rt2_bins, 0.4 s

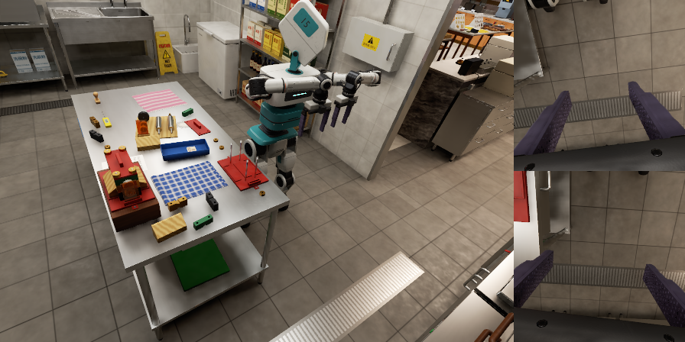R 395 -109 281, 0 0 -100, 9 100 0, 126. L 372 125 263, 0 0 -100, -1 100 0, 80. Base. Camera 1237 -1081 1005, -61 48 -63, 54 83 10

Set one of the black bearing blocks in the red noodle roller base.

0 156 59 127 130 126 81 24 128 128 128 128 128 128 95 128 128 128
